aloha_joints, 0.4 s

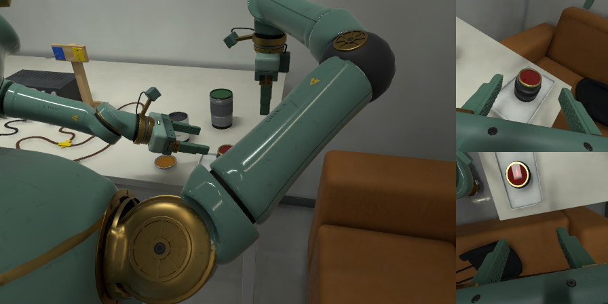R joints 148 48 -123 80 152 -113 158, 592 -361 976, 0 -1 -100, 100 -10 0, 68. L joints 115 6 -109 93 30 -17 -100, 565 -205 885, 32 -87 -38, -94 -35 0, 80. Torso joints 152. Camera -94 -321 1319, 81 6 -58, 6 -100 -1
[2.001, 0.105, -1.894, 1.622, 0.521, -0.304, -1.745, 0.73, 2.580, 0.833, -2.154, 1.389, 2.656, -1.978, 2.753, 0.62, 0.152]

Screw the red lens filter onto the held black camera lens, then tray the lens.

done
